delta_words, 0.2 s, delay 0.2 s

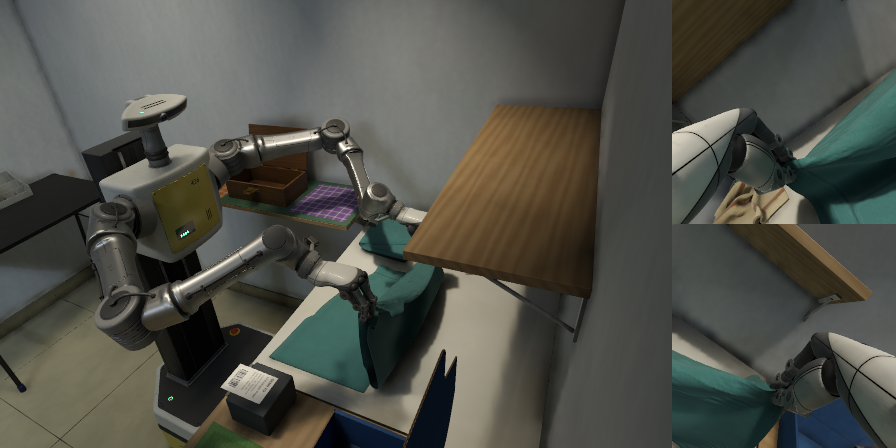R 3 661 717, 37 91 -19, 81 -42 -40, 0, tips 17 41 135, 26 53 135, 7 54 135, -11 51 132. L 218 771 1081, 38 90 -20, -80 43 42, 1, tips 17 -40 135, 26 -55 136, 10 -58 137, -11 -52 132. Base. Camera 904, -5 52 85, 100 10 0

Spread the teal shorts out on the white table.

R right 14 near 7 cw 1t506543477i491476488m499489494r500500500 L right 10 up 2 near 5 tipaway 1 tipleft 1 close 1t506457477i493524488m495517491r500500500 B500500500
